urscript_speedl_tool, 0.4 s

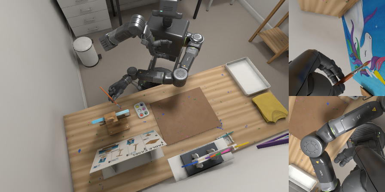R 118 685 615, 94 30 13, -28 94 -19, 72, tips 15 3 124, 24 90 126, 6 90 125, -10 41 66, -21 40 59. L -192 858 384, -19 -45 -87, 78 -61 15, 4, tips 16 -36 124, 24 -56 126, 5 -55 125, -10 -43 56, -22 -42 51. Base. Camera 1145, -1 90 43, 100 1 0

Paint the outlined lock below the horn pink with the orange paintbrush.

speedl(in_tool([0.000, 0.000, 0.000, 0.00, 0.00, 0.00]), a=5) # right
rq_move(62) # right
set_thumb([0.000, 0.000, 0.000]) # right
set_index([0.000, 0.000, 0.000]) # right
set_middle([0.000, 0.000, 0.000]) # right
set_ring([0.000, 0.000, 0.000]) # right
set_little([0.000, 0.000, 0.000]) # right
speedl(in_tool([0.003, 0.001, 0.005, -0.01, -0.03, 0.02]), a=5) # left
rq_move(255) # left
set_thumb([0.000, 0.000, 0.000]) # left
set_index([0.000, 0.000, 0.000]) # left
set_middle([0.000, 0.000, 0.000]) # left
set_ring([0.000, 0.000, 0.000]) # left
set_little([0.000, 0.000, 0.000]) # left
set_base([0.000, 0.000, 0.000])
